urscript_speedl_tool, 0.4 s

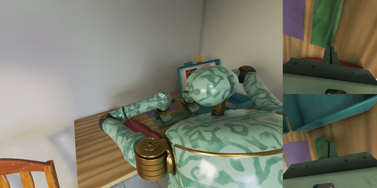R 280 500 777, 18 89 41, 41 31 -86, 2. L 87 499 687, 3 93 36, 39 32 -86, 2. Base. Camera 544, -3 40 92, 100 8 0

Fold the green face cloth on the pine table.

speedl(in_tool([-0.007, 0.051, 0.017, 0.14, -0.01, 0.05]), a=5) # right
rq_move(255) # right
speedl(in_tool([-0.003, 0.051, 0.020, 0.13, 0.01, 0.02]), a=5) # left
rq_move(255) # left
set_base([0.000, 0.000, 0.000])
